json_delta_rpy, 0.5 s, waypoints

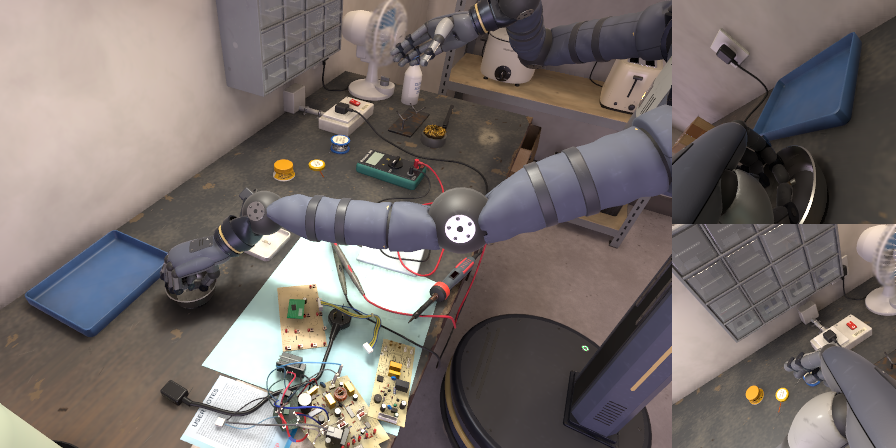R 554 -19 1066, 43 70 -58, 75 -63 -20, 96, tips 15 -12 123, 21 106 124, 4 106 125, -13 107 122, -28 104 102. L 732 521 767, 13 28 -95, -75 -60 -28, 0, tips 18 -37 106, 19 -52 108, 7 -44 68, -10 -42 60, -21 -40 54. Camera 269 852 1383, 34 -68 -65, -88 -48 4

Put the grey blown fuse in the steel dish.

{"right": {"position": {"x": -0.1, "y": -0.1, "z": 0.2}}, "left": {"position": {"x": -0.1, "y": 0.2, "z": 0.0}, "grip": 0.06, "thumb": {"thumb_x": 0.0, "thumb_y": 5.9, "thumb_z": 0.1}, "index": {"index_x": -1.0, "index_y": -8.4, "index_z": 0.0}, "middle": {"middle_x": 0.0, "middle_y": -0.1, "middle_z": 2.1}, "ring": {"ring_x": 0.0, "ring_y": 1.0, "ring_z": 3.0}, "little": {"little_x": 0.0, "little_y": 0.0, "little_z": 2.0}}}
